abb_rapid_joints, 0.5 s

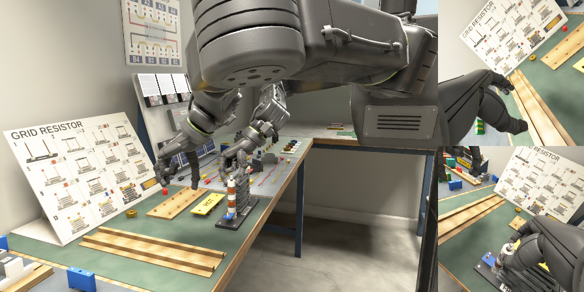R joints 82 27 -108 127 29 -67 114, 401 44 114, -5 34 -94, 99 16 0, 8, tips 13 25 104, 13 54 105, 6 38 53, -9 35 47, -18 35 43. L joints 105 65 -120 134 45 -63 81, 453 218 162, 1 0 -100, -100 1 -1, 57, tips 12 -5 105, 20 -75 105, 6 -74 105, -8 -34 56, -18 -33 50. Torso joints 739. Base. Camera 133 766 378, 38 -90 -22, -92 -38 -2
T_ROB_R: MoveAbsJ [81.9,27.0,-107.7,127.0,28.7,-67.3,114.1], vmax, fine, tool0;
T_ROB_R: g_MoveTo 8.3;
T_ROB_R: Set_thumb [13.1,25.0,104.0];
T_ROB_R: Set_index [13.1,54.2,104.9];
T_ROB_R: Set_middle [5.6,37.6,52.9];
T_ROB_R: Set_ring [-8.8,35.5,47.2];
T_ROB_R: Set_little [-18.3,34.8,42.8];
T_ROB_L: MoveAbsJ [104.9,65.3,-119.7,133.5,44.6,-63.2,81.4], vmax, fine, tool0;
T_ROB_L: g_MoveTo 57.2;
T_ROB_L: Set_thumb [12.1,-4.6,104.5];
T_ROB_L: Set_index [19.7,-74.5,105.2];
T_ROB_L: Set_middle [5.7,-74.3,105.4];
T_ROB_L: Set_ring [-8.0,-33.9,55.7];
T_ROB_L: Set_little [-18.1,-32.9,50.1];
Set_torso [739.3];
Set_base [0.0,0.0,0.0];

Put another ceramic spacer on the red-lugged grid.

T_ROB_R: MoveAbsJ [86.4,33.0,-106.9,130.9,33.5,-66.6,110.2], vmax, fine, tool0;
T_ROB_R: g_MoveTo 22.7;
T_ROB_R: Set_thumb [13.0,13.4,104.1];
T_ROB_R: Set_index [13.6,65.0,104.9];
T_ROB_R: Set_middle [5.6,36.6,57.9];
T_ROB_R: Set_ring [-8.8,33.5,50.2];
T_ROB_R: Set_little [-17.3,32.8,44.8];
T_ROB_L: MoveAbsJ [94.7,42.6,-116.7,125.0,38.8,-69.0,97.6], vmax, fine, tool0;
T_ROB_L: g_MoveTo 58.0;
T_ROB_L: Set_thumb [12.2,-4.1,104.5];
T_ROB_L: Set_index [19.4,-75.2,105.2];
T_ROB_L: Set_middle [5.6,-74.7,105.4];
T_ROB_L: Set_ring [-8.0,-33.9,55.8];
T_ROB_L: Set_little [-18.0,-33.0,50.1];
Set_base [-0.1,0.2,0.0];
